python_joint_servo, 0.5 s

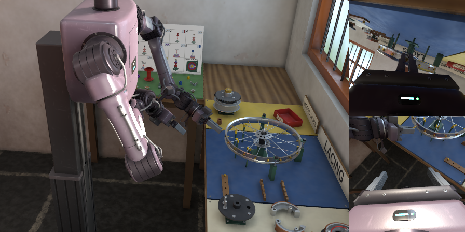R joints 26 12 -105 113 51 -70 16, 259 159 171, 49 44 -75, 67 -74 0, 110. L joints 27 68 -95 90 38 9 -97, 457 294 78, 80 -46 -40, 36 88 -30, 7. Torso joints 917. Base. Camera 314 -1125 952, -3 87 -50, 100 6 4
right.servo_j([0.458, 0.211, -1.831, 1.980, 0.890, -1.228, 0.274])
right.gripper.move(0.110)
left.servo_j([0.471, 1.187, -1.666, 1.564, 0.661, 0.161, -1.686])
left.gripper.move(0.007)
torso.move(0.917)
base.move(0.000, 0.000, 0.000)

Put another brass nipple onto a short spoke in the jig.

right.servo_j([0.460, 0.211, -1.835, 1.982, 0.894, -1.227, 0.274])
left.servo_j([0.474, 1.181, -1.664, 1.559, 0.657, 0.158, -1.686])
left.gripper.move(0.000)
